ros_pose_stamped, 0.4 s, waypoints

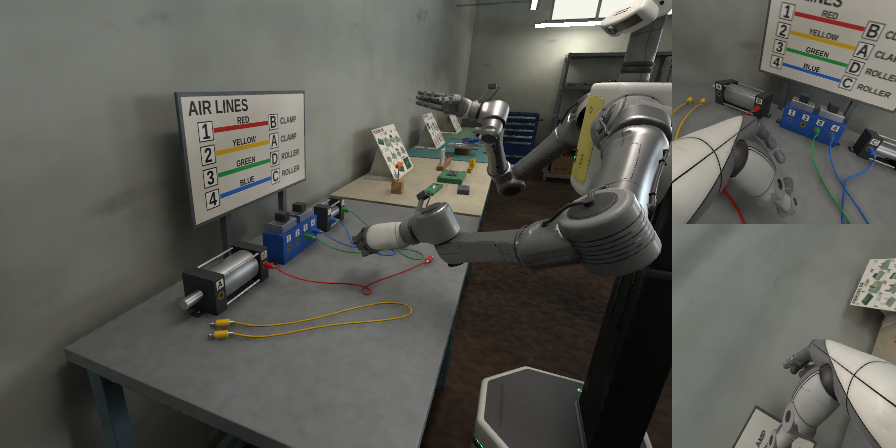R 590 -161 457, 74 65 17, 66 -75 3, 104, tips 9 -10 133, 25 112 135, 7 113 135, -11 113 131. L 611 334 85, 42 -63 -65, -84 -55 -1, 12, tips 16 -31 122, 18 -71 124, 7 -47 80, -11 -43 72. Base. Camera 308 1232 490, 39 -86 -35, -91 -42 1
right_pose: {position: {x: 0.5896, y: -0.1608, z: 0.4567}, orientation: {x: -0.598, y: -0.238, z: -0.720, w: 0.260}}
right_gripper: {position: 0.1037}
right_thumb: {thumb_x: 0.0088, thumb_y: -0.0099, thumb_z: 0.1331}
right_index: {index_x: 0.0249, index_y: 0.1123, index_z: 0.1349}
right_middle: {middle_x: 0.0065, middle_y: 0.1127, middle_z: 0.1353}
right_ring: {ring_x: -0.0114, ring_y: 0.1131, ring_z: 0.1313}
left_pose: {position: {x: 0.6108, y: 0.3337, z: 0.0850}, orientation: {x: 0.799, y: -0.435, z: 0.368, w: 0.194}}
left_gripper: {position: 0.0118}
left_thumb: {thumb_x: 0.0164, thumb_y: -0.0306, thumb_z: 0.1222}
left_index: {index_x: 0.0178, index_y: -0.0706, index_z: 0.1239}
left_middle: {middle_x: 0.0067, middle_y: -0.0466, middle_z: 0.0796}
left_ring: {ring_x: -0.0106, ring_y: -0.0430, ring_z: 0.0717}
base: {forward: 0.0000, left: 0.0000, turn_left: 0.000}

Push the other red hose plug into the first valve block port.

right_pose: {position: {x: 0.5899, y: -0.1610, z: 0.4566}, orientation: {x: -0.598, y: -0.237, z: -0.720, w: 0.260}}
right_index: {index_x: 0.0249, index_y: 0.1122, index_z: 0.1349}
right_ring: {ring_x: -0.0114, ring_y: 0.1130, ring_z: 0.1314}
left_pose: {position: {x: 0.5337, y: 0.2664, z: 0.0620}, orientation: {x: 0.690, y: -0.612, z: 0.294, w: 0.250}}
left_gripper: {position: 0.0124}
left_thumb: {thumb_x: 0.0165, thumb_y: -0.0311, thumb_z: 0.1220}
left_index: {index_x: 0.0177, index_y: -0.0707, index_z: 0.1237}
left_middle: {middle_x: 0.0066, middle_y: -0.0469, middle_z: 0.0790}
left_ring: {ring_x: -0.0106, ring_y: -0.0430, ring_z: 0.0718}
